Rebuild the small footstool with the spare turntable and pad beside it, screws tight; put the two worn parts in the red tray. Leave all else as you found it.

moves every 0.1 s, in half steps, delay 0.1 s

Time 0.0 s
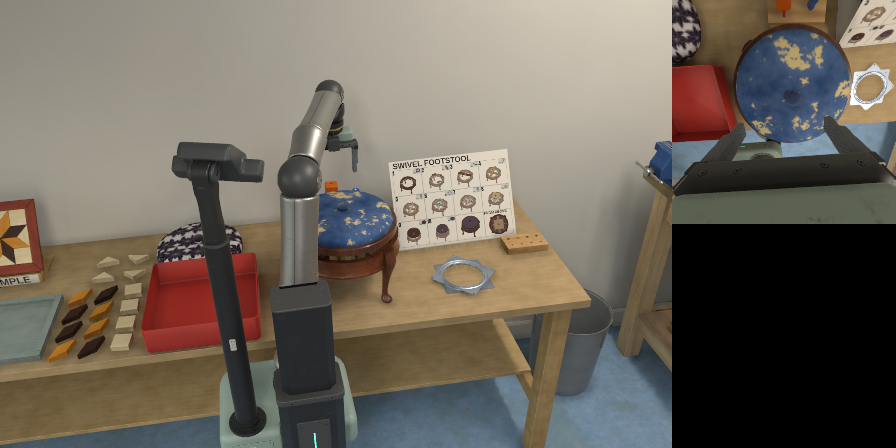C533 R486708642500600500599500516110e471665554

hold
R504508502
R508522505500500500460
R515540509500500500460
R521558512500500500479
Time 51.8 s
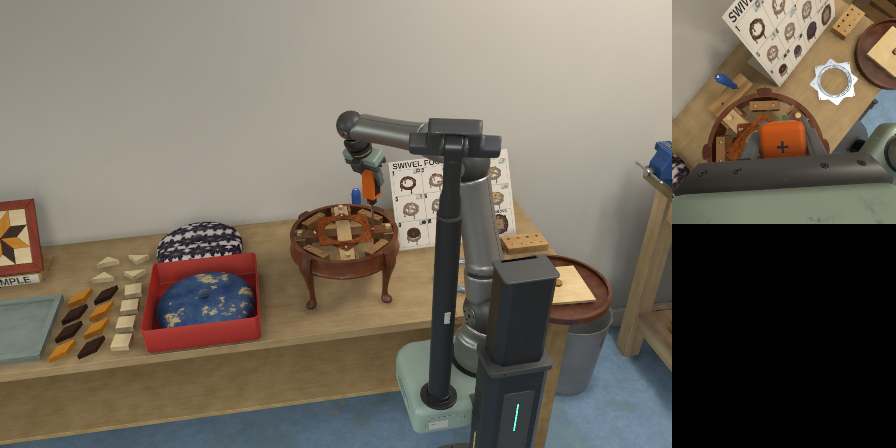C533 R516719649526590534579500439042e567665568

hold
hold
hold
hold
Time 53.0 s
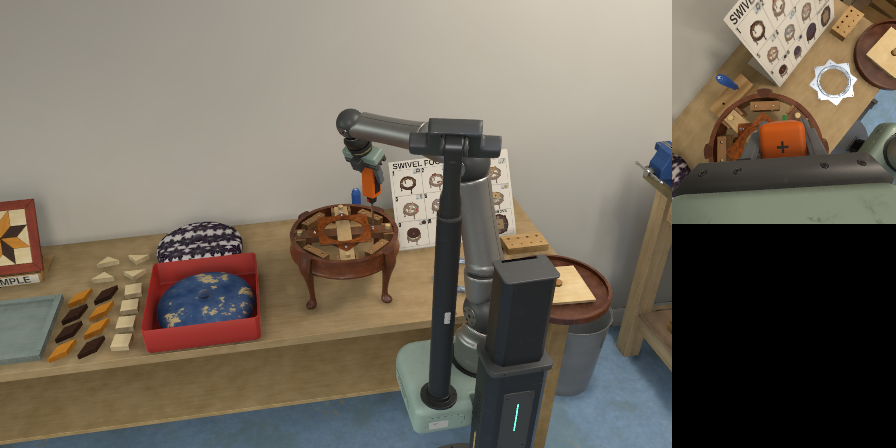C533 R516718649527590534579500439042e567665568

hold
R498516502
R498516502
hold
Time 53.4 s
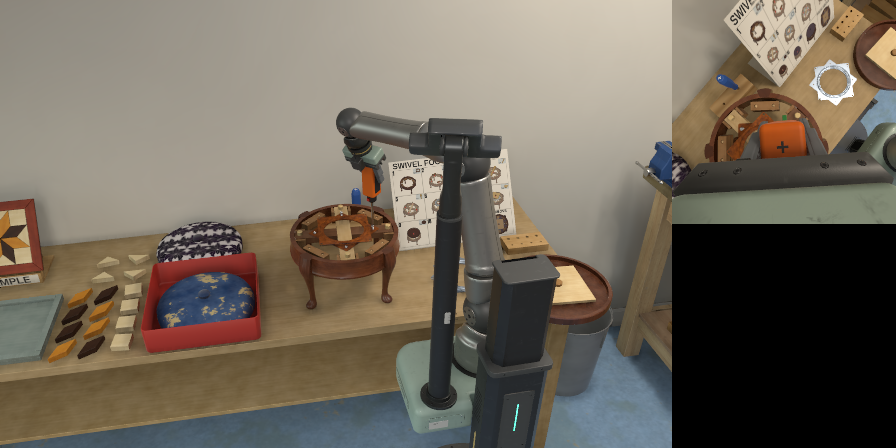C533 R516717649527590534579500439042e567665568

R498516502
hold
hold
R498516502
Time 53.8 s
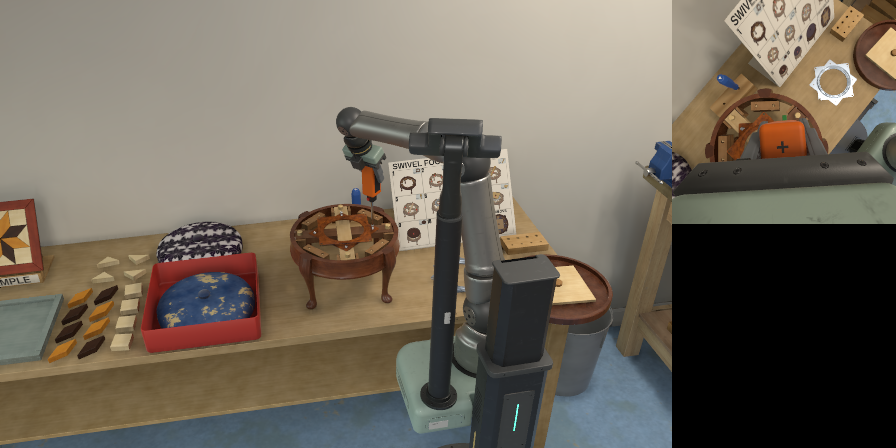C533 R515717649526590534579500439042e567665568

hold
hold
hold
R498514502
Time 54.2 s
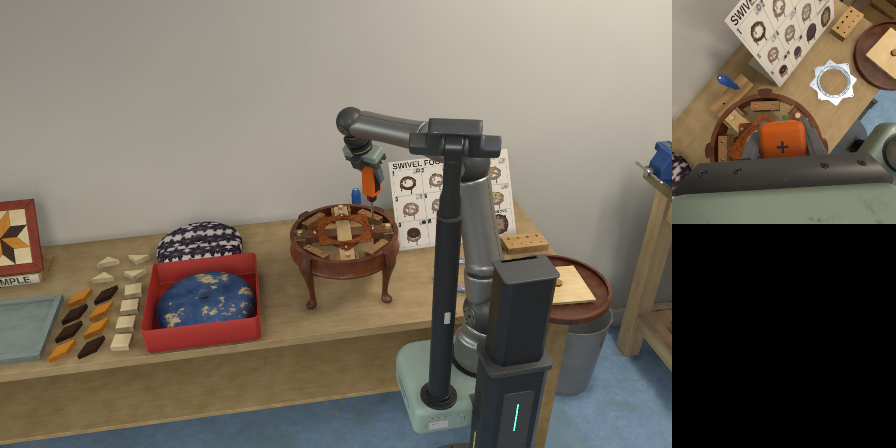C533 R515717649526590534579500439042e566665568

hold
hold
hold
hold
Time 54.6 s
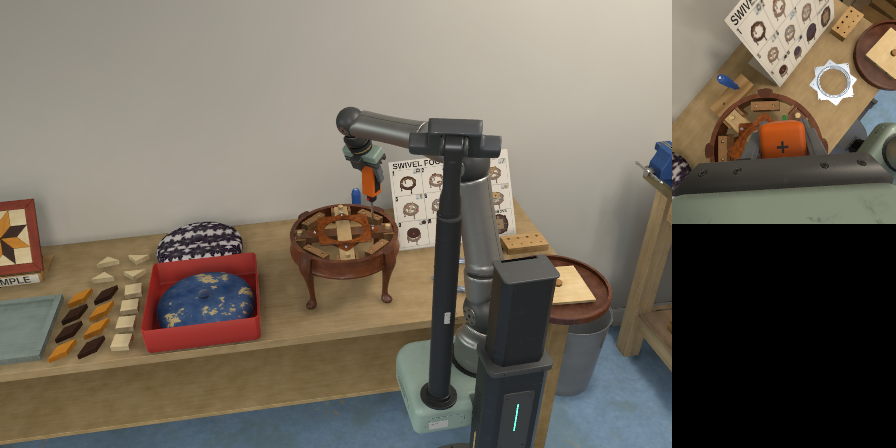C533 R515717649526590534579500439042e566665568

hold
hold
hold
R498504500
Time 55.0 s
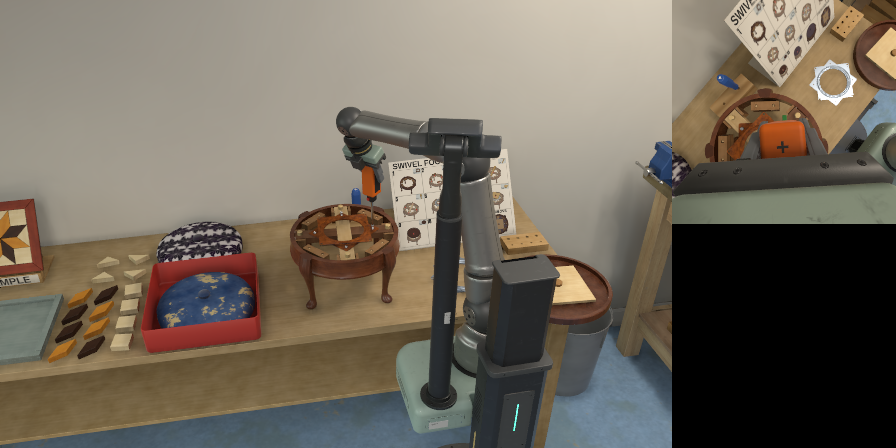C533 R515717649526590534579500439042e566665568

R498496500
R500486500
R500480500
R500486500
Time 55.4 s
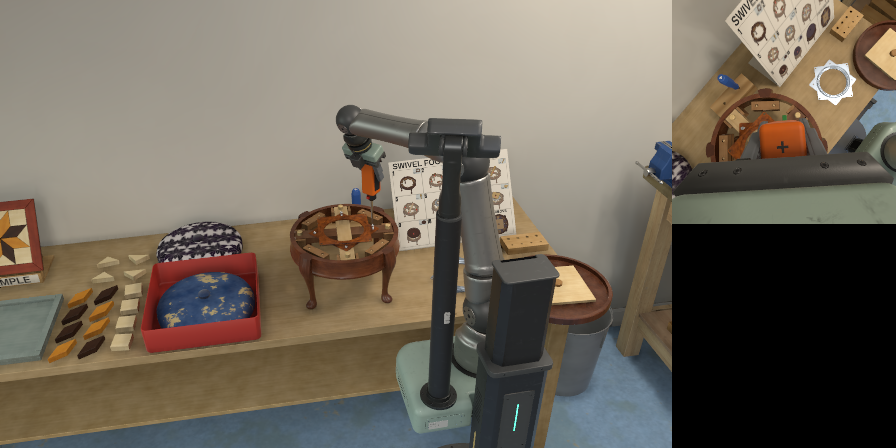C533 R515715649526591533579500439042e566666568

hold
hold
hold
R493488490
R484478479
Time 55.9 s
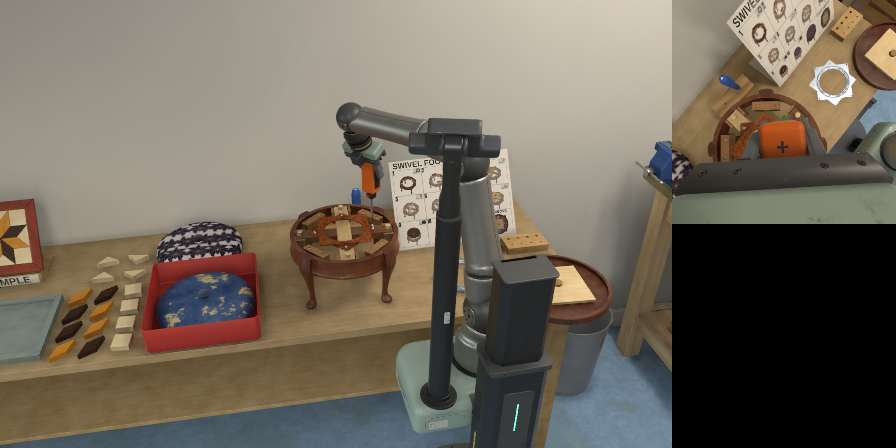C533 R515714649526591533579500439042e566665568

R467478460
R454484447
R445494436
R443502432
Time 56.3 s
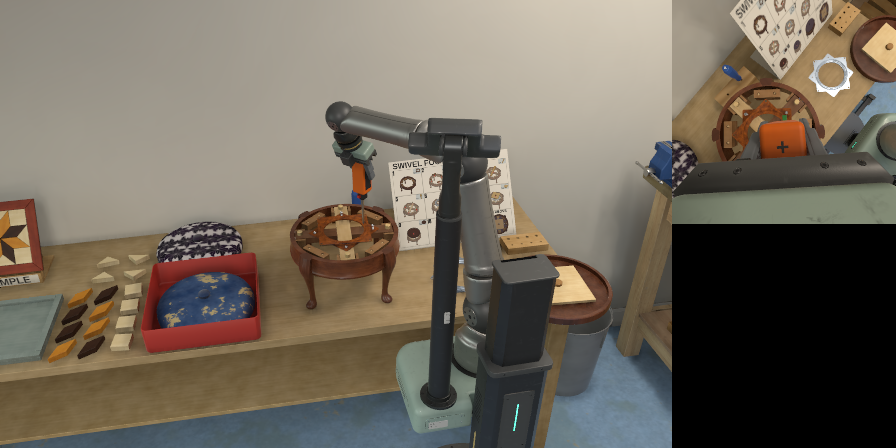C533 R507710639526591533579500439042e565665567

R445512436
R454518445500500500500
R471520464
R485520481
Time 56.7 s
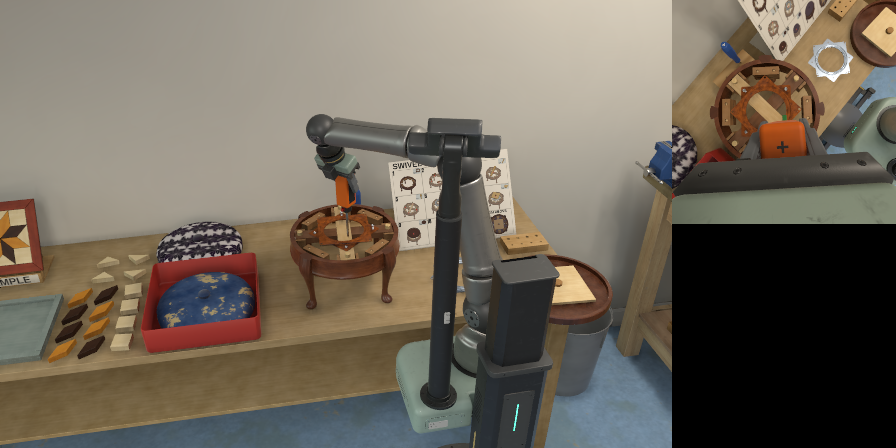C533 R496713626526591534579500439042e562666566

R493512492
hold
hold
hold
R500506500
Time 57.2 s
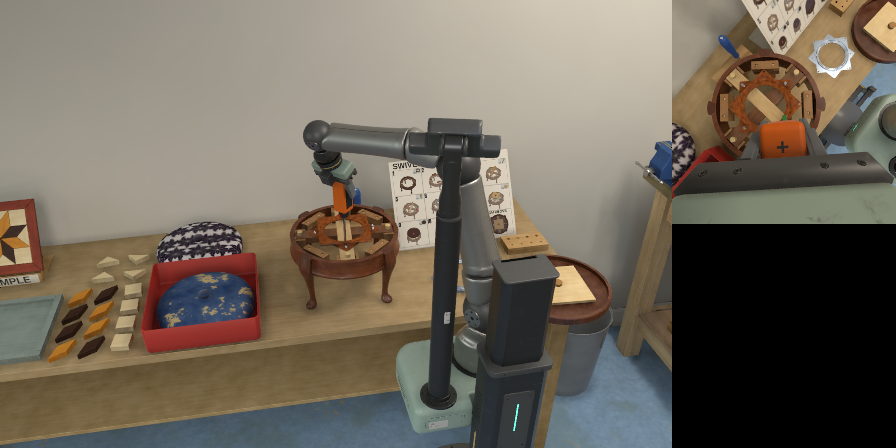C533 R495716625526591533579500439042e561666566

R502514500
R502518500
R500516500
R500514500
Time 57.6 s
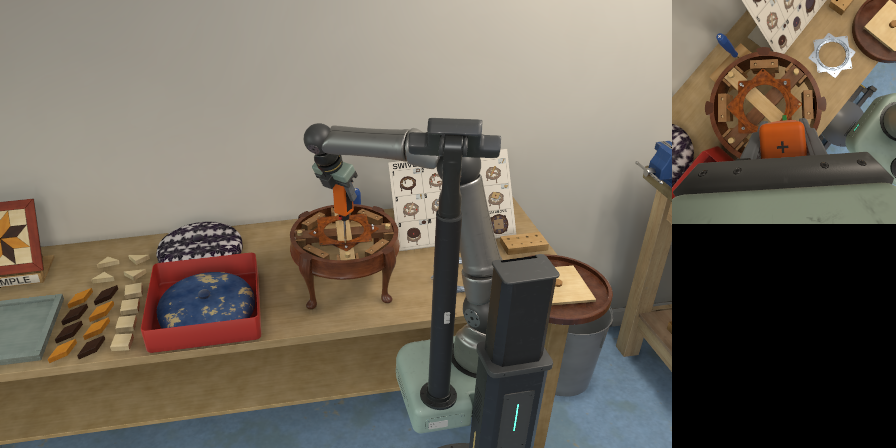C533 R495718625526591533579500439042e561666566

R500512500
R498514500
R498516502
R498516502
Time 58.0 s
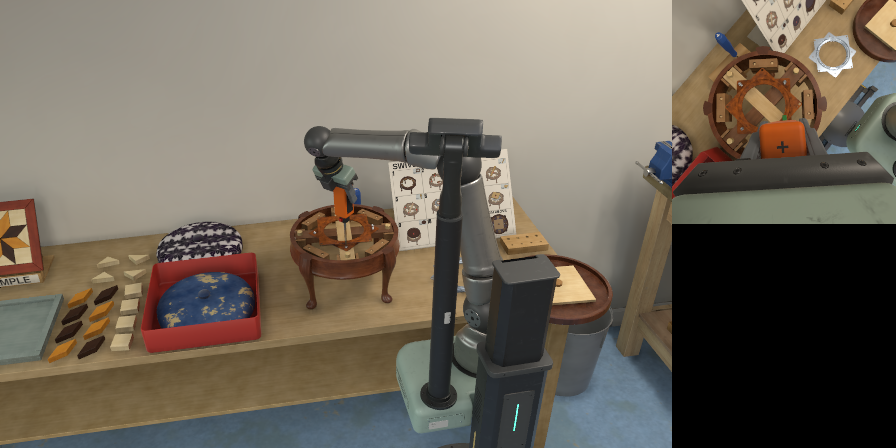C533 R495719625526590534579500439042e561666566

hold
R498516502
R498516502
R498516502
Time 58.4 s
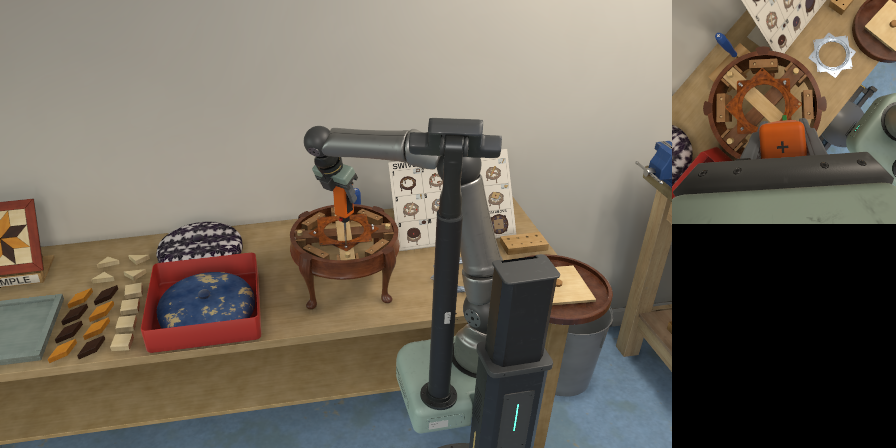C533 R495719625526590534579500439042e561666566

R498516502
hold
hold
hold
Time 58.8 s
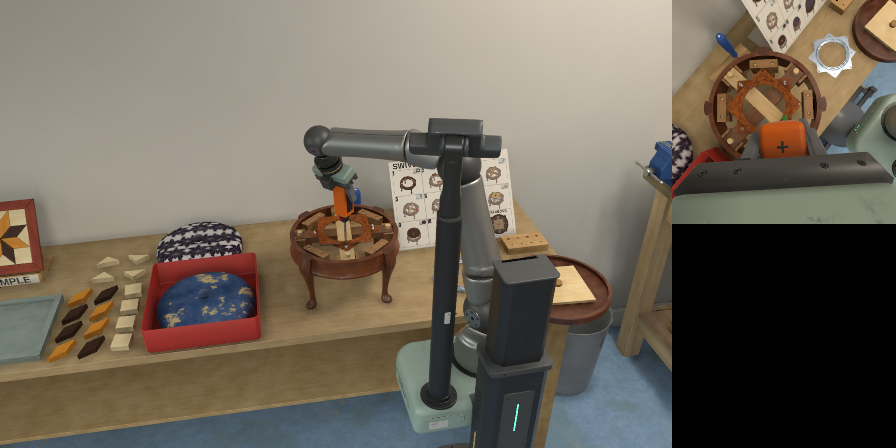C533 R495719625526590534579500439042e561666566

hold
R498514502
R498514502
R498514502
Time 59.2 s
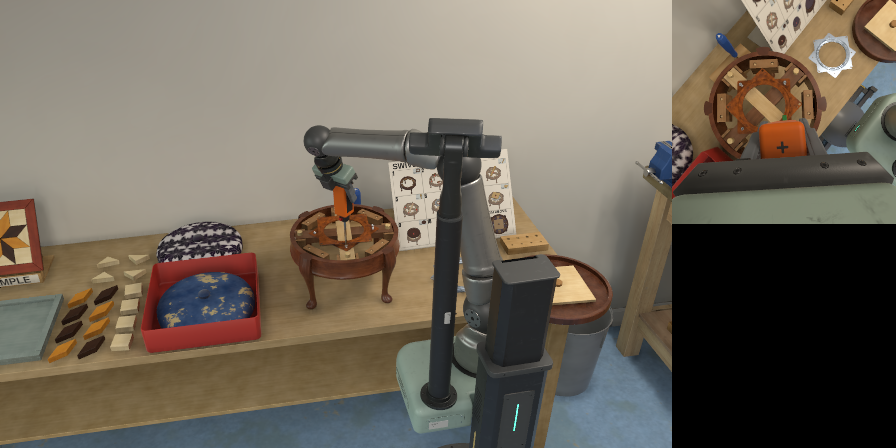C533 R495719625526590534579500439042e561666566

R498514502
R498514502
R498514502
R498514502
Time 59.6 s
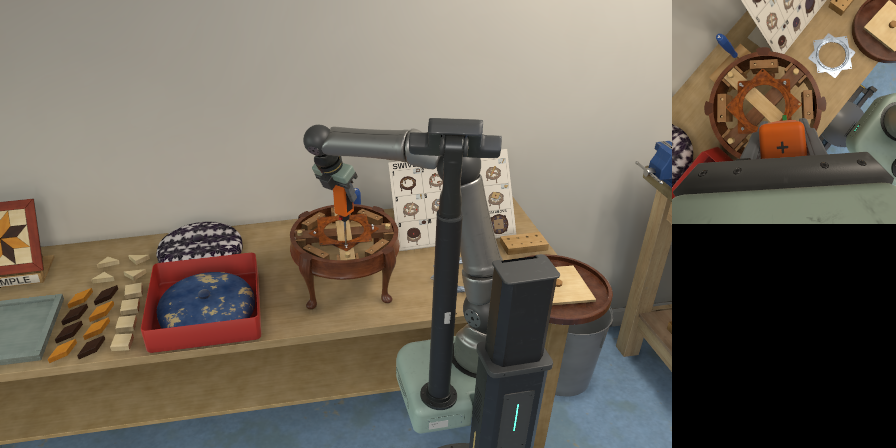C533 R495718625526590534579500439042e561666566

hold
R498514502
hold
R498514502
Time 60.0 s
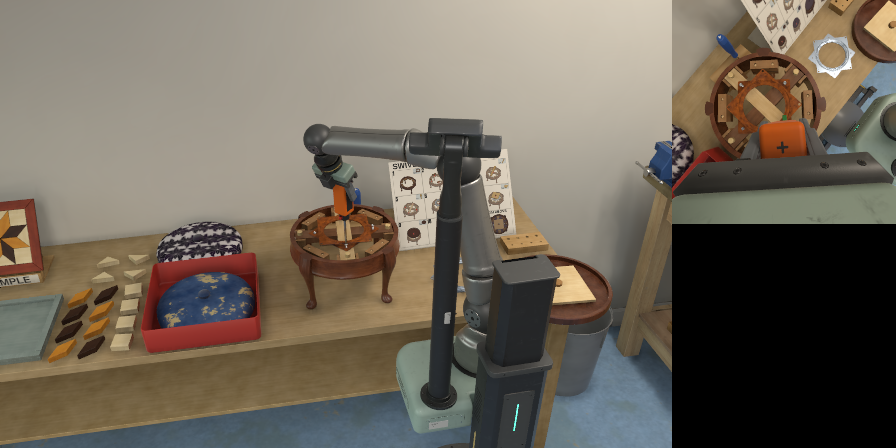C533 R495718625526590534579500439042e561666566

hold
hold
R498516502
R498516502
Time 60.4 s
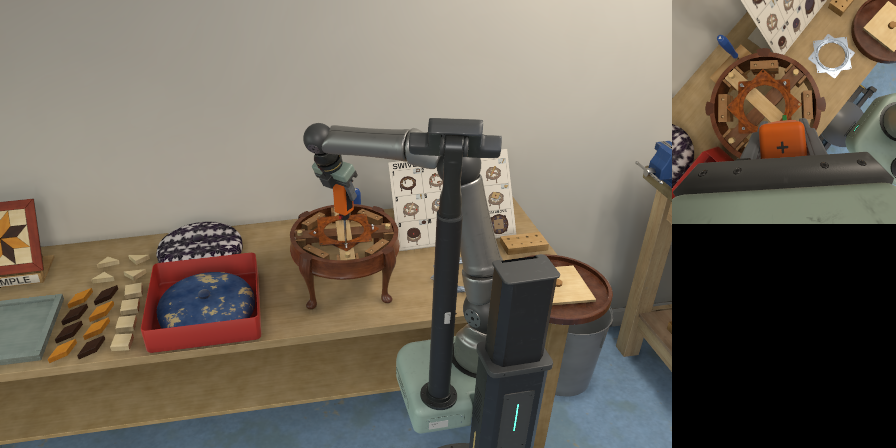C533 R495717625526590534579500439042e561666566

R500514502
hold
hold
hold
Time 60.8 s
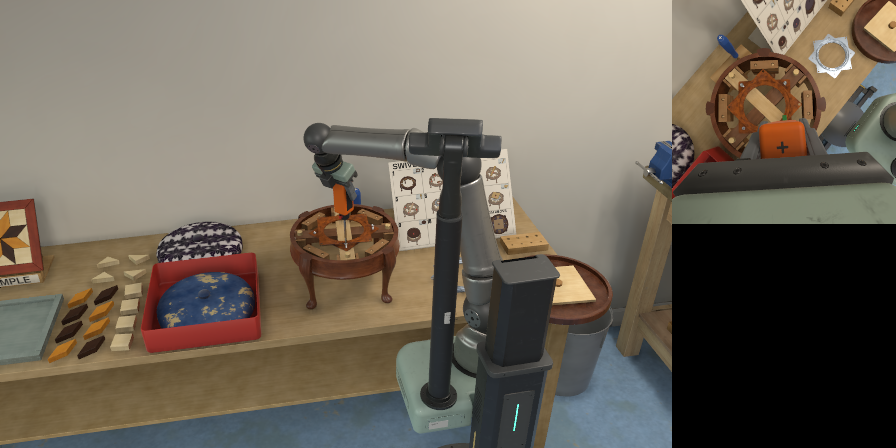C533 R495717625526590534579500439042e561666565

hold
R498512502
hold
hold
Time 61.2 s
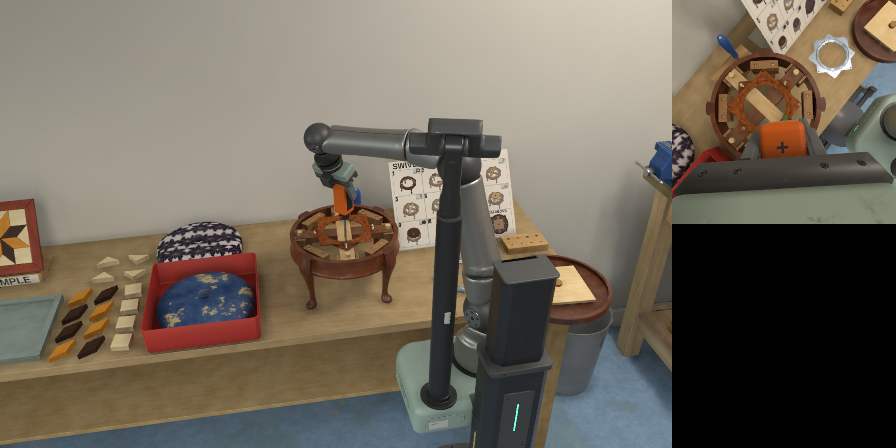C533 R495717625526590534579500439042e561666566

hold
hold
hold
hold
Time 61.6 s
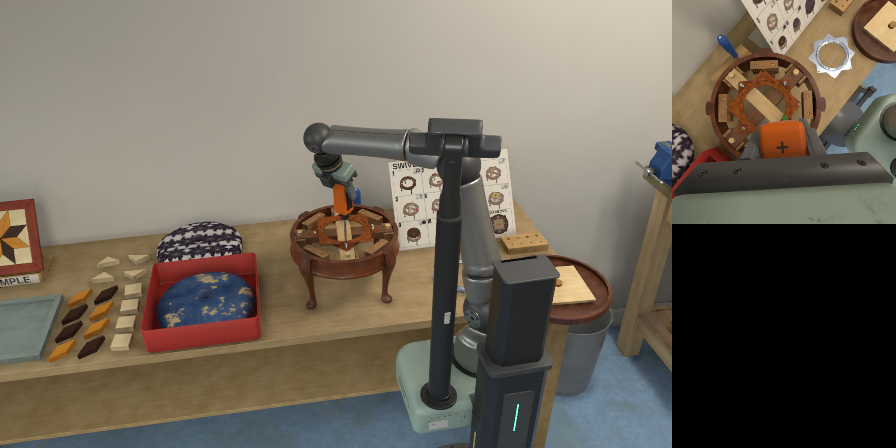C533 R495717625526590534579500439042e561666566

hold
hold
R500506502
R500502502
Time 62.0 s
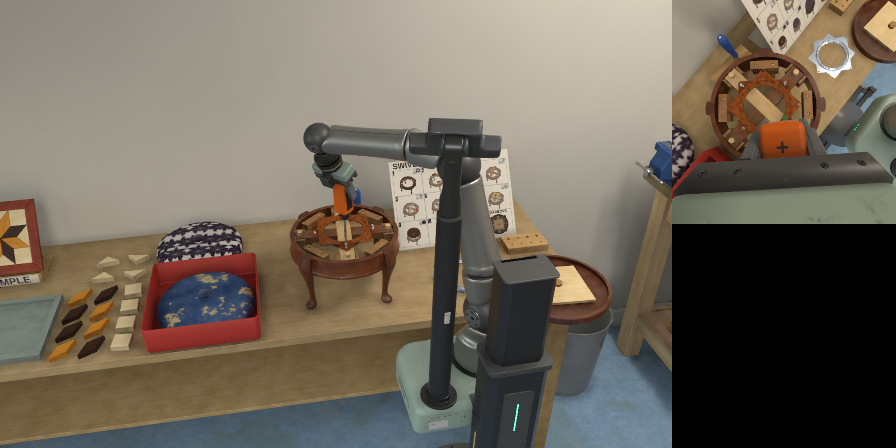C533 R495717625526590534579500439042e561666566

R500500502
R500498502
R500496500
R500494500
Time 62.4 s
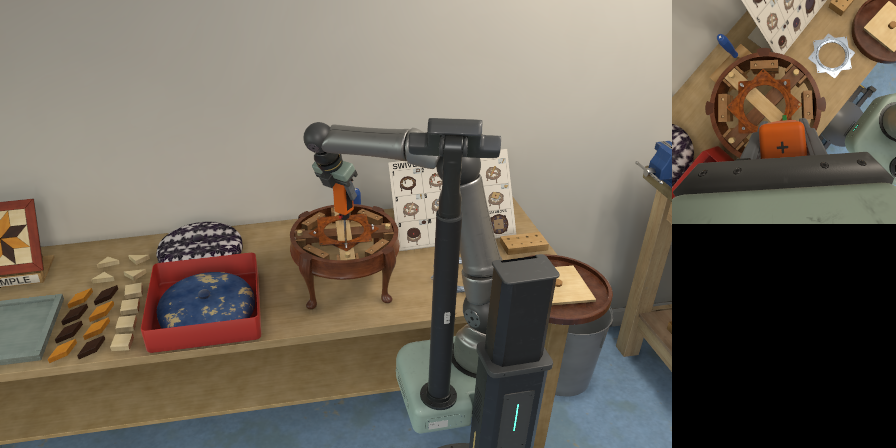C533 R495717625526591533579500439042e561666566

R500486500
R500482500
R500488498
hold
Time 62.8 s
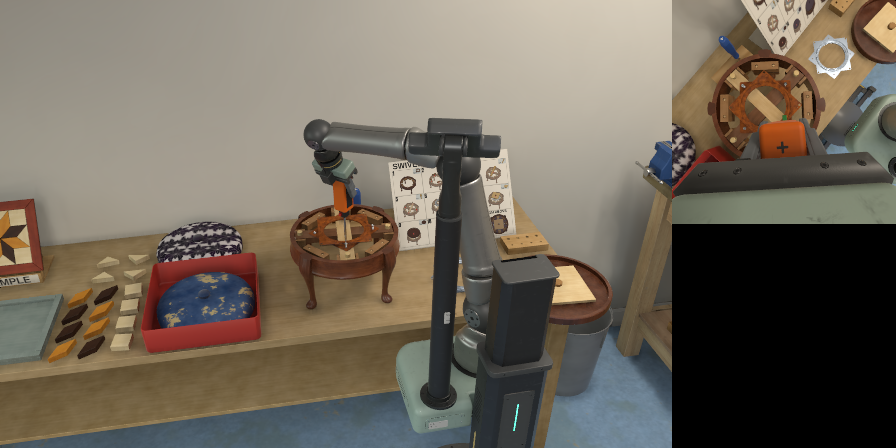C533 R495715625526591533579500439042e561666566

R500498500
hold
R500496502
R497486514
R492478531
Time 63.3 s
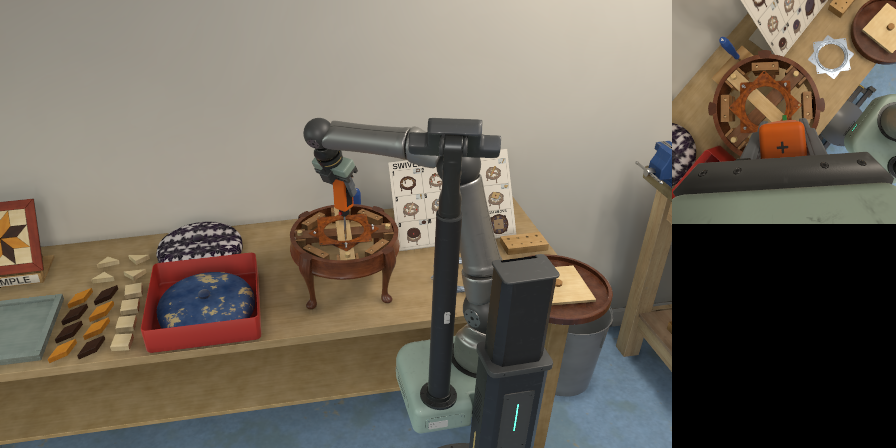C533 R495714625526591533579500439042e561666566

R487482559
R482492580
R483500571
R488500549
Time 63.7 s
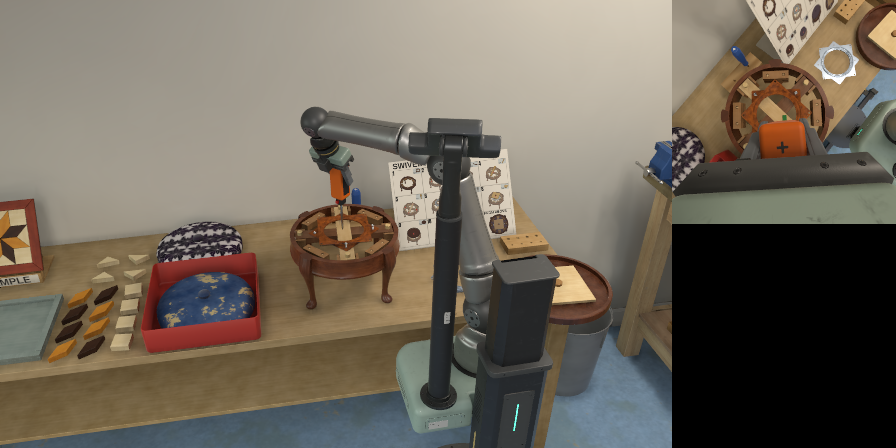C533 R493711637526591533579500439042e555669574

R494498525
hold
hold
hold
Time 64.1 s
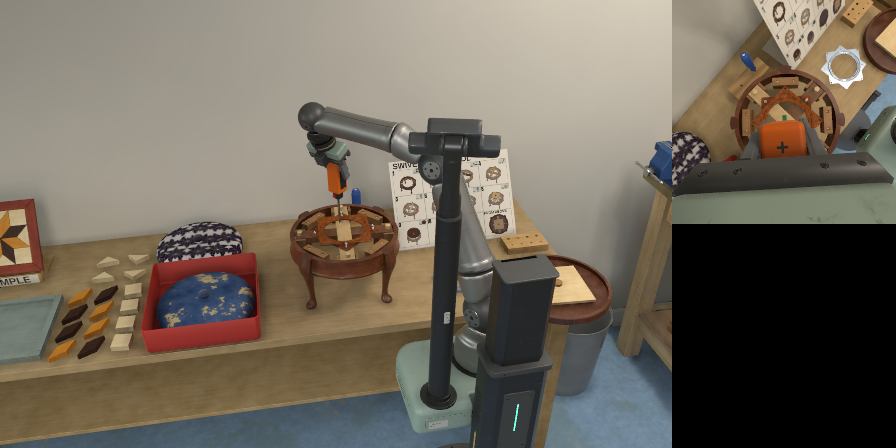C533 R491711644526591533579500439042e552672578

hold
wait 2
R498498498
hold
hold
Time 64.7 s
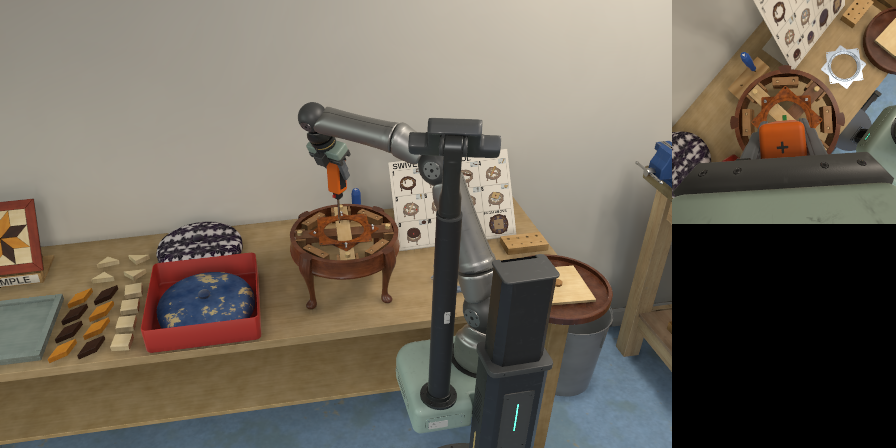C533 R491711644526591533579500439042e552672578

hold
R506496477
R510496453
R514494427
R518500418
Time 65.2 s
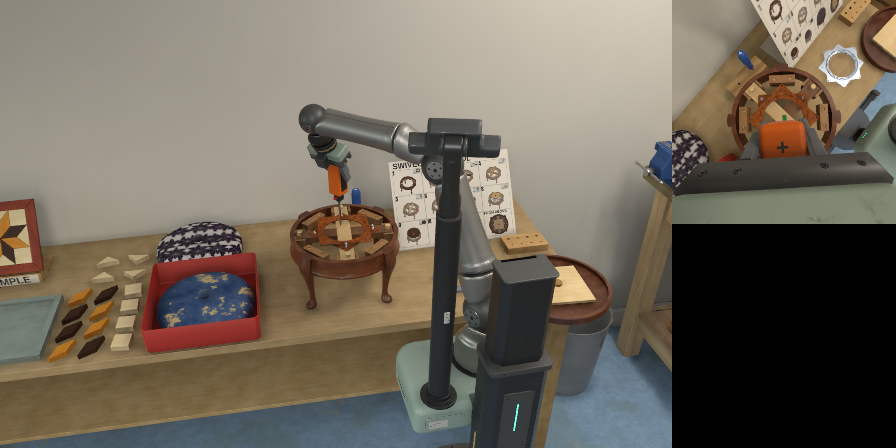C533 R492711639526591534579500439042e554670575

R515508435
R509516463
R503514486
hold
